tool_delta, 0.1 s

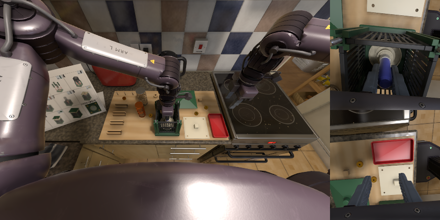R 299 406 307, 0 100 -1, 0 -1 -100, 48. L 11 495 283, 0 100 0, 0 0 -100, 20. Base. Head 0 57. Camera 628, 0 84 54, 100 0 0

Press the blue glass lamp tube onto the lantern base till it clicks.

R500500500 L500500505500500500490 B500500500 E501500
